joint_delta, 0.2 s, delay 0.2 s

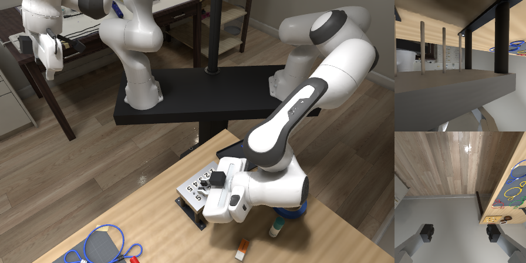R joints -20 -47 -8 155 -21 54 38, 370 -560 382, 21 -31 -93, 82 57 0, 80. L joints 0 60 41 81 38 53 -114, 638 -120 130, -34 -83 -44, 93 -38 0, 14. Camera 1020 -168 799, -67 5 -74, 7 100 0

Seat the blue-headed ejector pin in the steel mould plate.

L496484502511500500506500
